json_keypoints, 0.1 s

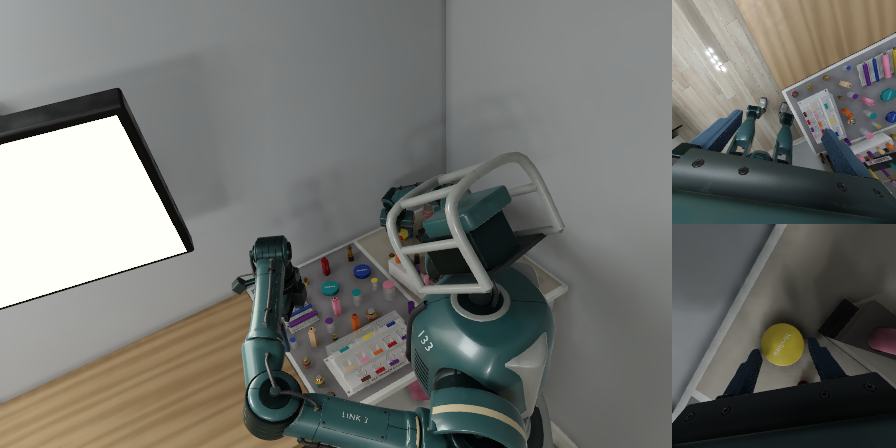R 274 -774 23, -2 -30 -95, -100 9 0, 64. L 415 -38 385, 0 0 -100, 0 -100 0, 110. Base. Camera 65 676 1253, 23 -75 -62, -97 -19 -13
{"right": {"points": [276.3, -738.6, 137.7, 315.4, -778.3, 23.4, 231.8, -770.6, 23.0]}, "left": {"points": [414.9, -38.2, 505.3, 414.9, -103.2, 385.3, 414.8, 26.8, 385.3]}, "base": [0.0, 0.0, 0.000]}

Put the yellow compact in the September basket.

{"right": {"points": [276.8, -738.5, 131.8, 314.7, -778.1, 17.6, 233.6, -770.7, 17.1]}, "base": [0.1, 0.0, 0.000]}
